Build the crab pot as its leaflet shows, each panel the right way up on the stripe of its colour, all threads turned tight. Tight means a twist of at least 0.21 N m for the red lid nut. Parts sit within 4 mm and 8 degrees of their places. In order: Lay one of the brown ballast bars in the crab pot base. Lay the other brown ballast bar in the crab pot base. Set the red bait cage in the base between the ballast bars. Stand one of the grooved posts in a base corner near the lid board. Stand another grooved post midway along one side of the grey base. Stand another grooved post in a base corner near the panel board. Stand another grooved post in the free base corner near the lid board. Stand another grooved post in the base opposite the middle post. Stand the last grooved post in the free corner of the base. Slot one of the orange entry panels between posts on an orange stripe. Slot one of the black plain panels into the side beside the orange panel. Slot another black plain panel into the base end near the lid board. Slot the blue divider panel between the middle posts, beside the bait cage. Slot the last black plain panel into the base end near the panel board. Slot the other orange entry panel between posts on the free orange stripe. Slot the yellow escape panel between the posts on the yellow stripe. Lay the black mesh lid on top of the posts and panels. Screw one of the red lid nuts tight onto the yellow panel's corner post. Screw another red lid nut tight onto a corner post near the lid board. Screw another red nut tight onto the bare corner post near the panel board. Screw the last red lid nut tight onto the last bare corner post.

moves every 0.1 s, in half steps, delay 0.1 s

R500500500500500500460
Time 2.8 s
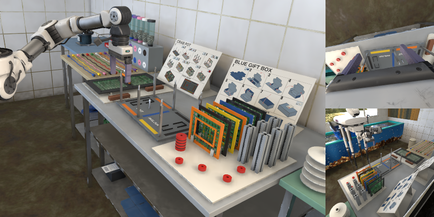C524 R463586518500600500442500581110e386553558

R499500510500490500460
R497502526500474500460
R491504551500452500500
R488504574500432500500
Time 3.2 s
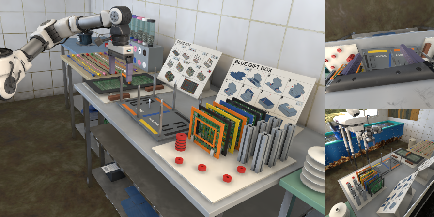C524 R462586523500600500428500569097e382553558

R487506586500420500460
R486506592500414500467
R486506594500412500500
R486506594500412500500
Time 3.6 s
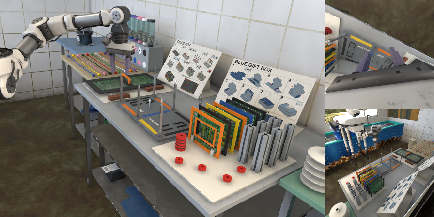C524 R460587542500600500401500515050e373551559

R486506592502412500500
R486506592502412500500
R486506592500412500500
R486506592500412500500
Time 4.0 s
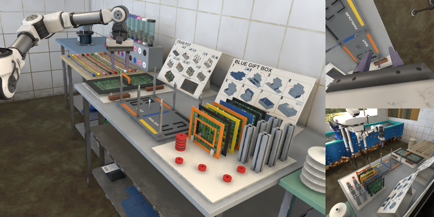C524 R457588562500600500412500452050e368549558

R486506592502412500500
R486506592502412500500
R486506592500412500500
R486506592500412500500
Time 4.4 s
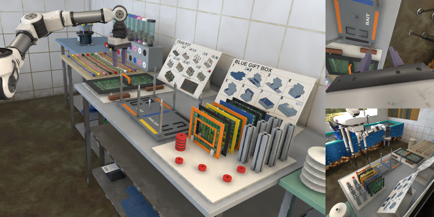C524 R454590581500600499459500409050e368547558

R486506592502412500500
R486506592502412500500
R487514590502416500500
R487526586502420500500
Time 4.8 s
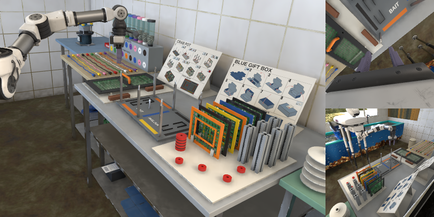C524 R451592603500600500528500404050e373548558

R489548570500434500500
R493574545500456500500
R498598522502478502500
R501608508
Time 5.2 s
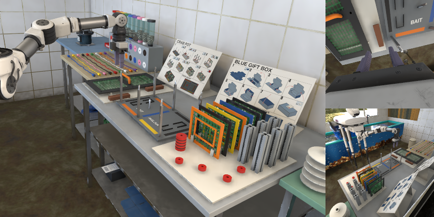C524 R450606612500600500554500416050e376556560

R500608502e485538512
R500604500
R500586498
R500564498
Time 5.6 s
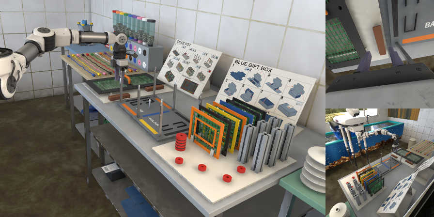C524 R450627612500600500554500416050e374564563

R498536500
R500514500
hold
hold
